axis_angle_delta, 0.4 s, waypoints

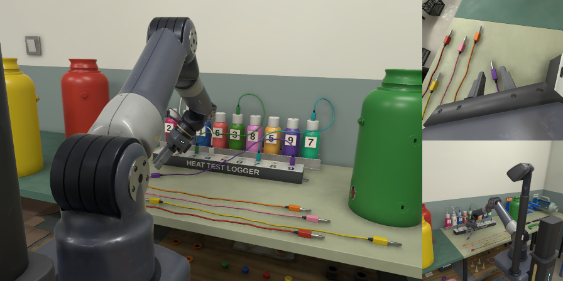R 561 179 48, -35 54 -77, 85 53 -1, 36. Base. Camera -308 -289 375, 92 31 -25, 32 -95 2

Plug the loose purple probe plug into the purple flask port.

position: -0.1 0.3 -0.3; rotation: 0.63 -0.77 0.12 0.2
base: 0.0 -0.1 0.0
